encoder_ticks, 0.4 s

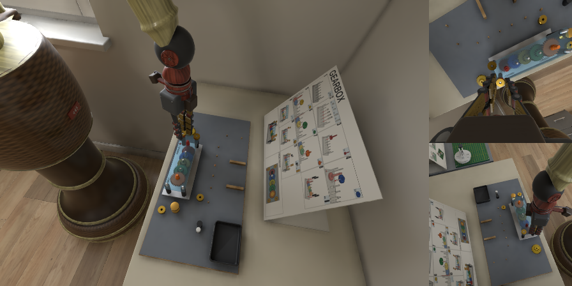R joints 3 25 41 89 0 25 24, 559 -29 97, -1 0 -100, -46 -89 0, 21. Torso joints 351. Base. Camera 661 -419 606, 0 57 -82, 99 8 6
2085,2335,2517,3061,2047,2328,2324,21,351,0,0,2048

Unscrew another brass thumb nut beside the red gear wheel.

2085,2335,2517,3061,2043,2327,1702,16,351,0,0,2048
